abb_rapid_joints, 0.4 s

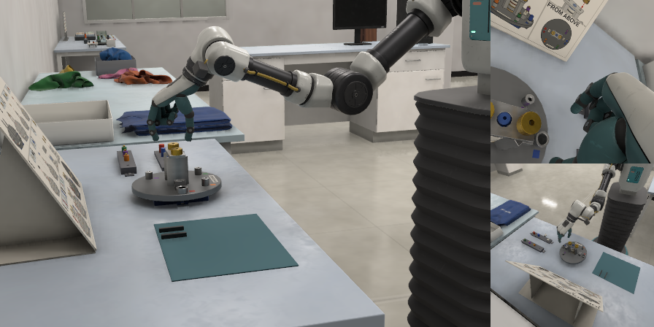R joints 48 4 68 -18 -80 22, 652 -334 117, -4 -11 -99, 88 -48 2, 38, tips 15 10 124, 15 83 125, 7 43 74, -9 41 66, -21 39 59. Torso joints 327. Base. Camera 1051 1013 407, -38 -89 -25, -92 40 -2
MoveAbsJ [47.7,4.2,67.5,-18.1,-80.1,22.1], vmax, fine, tool0;
g_MoveTo 38.2;
Set_thumb [15.0,9.7,124.5];
Set_index [14.8,82.6,125.4];
Set_middle [6.5,43.3,73.7];
Set_ring [-9.5,40.7,65.6];
Set_little [-21.1,38.7,59.2];
Set_torso [327.3];
Set_base [0.0,0.0,0.0];

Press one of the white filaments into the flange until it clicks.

MoveAbsJ [45.0,8.4,66.2,-17.5,-74.8,13.0], vmax, fine, tool0;
g_MoveTo 20.2;
Set_thumb [15.0,20.5,124.6];
Set_index [14.9,70.5,125.4];
Set_middle [6.5,43.3,73.8];
Set_ring [-9.5,40.8,65.2];
Set_little [-20.6,38.8,58.4];
